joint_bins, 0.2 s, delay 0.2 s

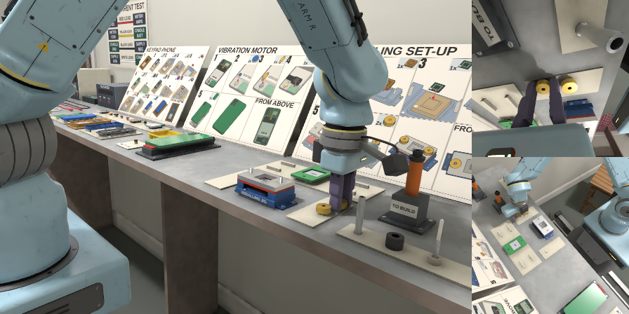R joints 63 38 37 110 -47 50 -109, 449 -280 19, 0 0 -100, -100 0 0, 21. Torso joints 412. Camera -29 -548 237, 66 70 -27, 73 -69 2

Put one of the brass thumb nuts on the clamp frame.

128 127 128 128 128 129 127 0 128
